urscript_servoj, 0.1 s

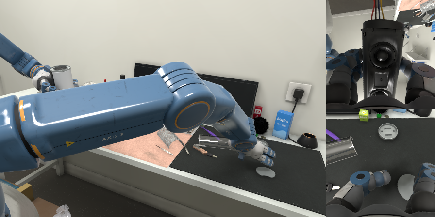R joints 38 63 9 55 28 10 25, 696 -510 52, 76 -9 -64, -12 -99 0, 52, tips 0 5 101, 15 80 112, -15 80 112. L joints 19 40 9 99 48 74 135, 460 74 233, -13 -96 -24, 99 -14 0, 51, tips 0 38 115, 21 -34 117, -9 -36 117. Torso joints 91. Camera -92 -522 473, 86 37 -36, 42 -91 5
servoj([0.6548, 1.0927, 0.1565, 0.9628, 0.4917, 0.1776, 0.4319]) # right
rq_move(139) # right
set_thumb([0.000, 0.005, 0.101]) # right
set_index([0.015, 0.080, 0.112]) # right
set_middle([-0.015, 0.080, 0.112]) # right
servoj([0.3381, 0.6906, 0.1575, 1.7280, 0.8308, 1.2987, 2.3636]) # left
rq_move(142) # left
set_thumb([0.000, 0.038, 0.115]) # left
set_index([0.021, -0.034, 0.117]) # left
set_middle([-0.009, -0.036, 0.117]) # left
set_torso([0.091])

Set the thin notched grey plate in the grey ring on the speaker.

servoj([0.6678, 1.1970, 0.1594, 0.7620, 0.4828, 0.2589, 0.4249]) # right
set_index([0.015, 0.079, 0.112]) # right
set_middle([-0.015, 0.079, 0.111]) # right
servoj([0.3381, 0.6895, 0.1575, 1.7285, 0.8307, 1.2996, 2.3637]) # left
rq_move(174) # left
set_thumb([0.000, 0.010, 0.102]) # left
set_index([0.019, -0.012, 0.107]) # left
set_middle([-0.011, -0.011, 0.106]) # left
